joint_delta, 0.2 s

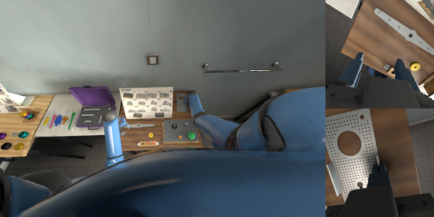R joints 17 25 41 0 -52 -1, 578 -367 20, 24 -7 -97, -27 -96 0, 2. L joints 0 -5 109 0 -104 11, 401 216 160, 0 0 -100, 19 -98 0, 65. Torso joints 845. Base. Camera 93 -14 952, 45 -10 -89, -22 -98 0

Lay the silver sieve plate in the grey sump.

R504478563509459465498 L500499501500500500500 B500500500
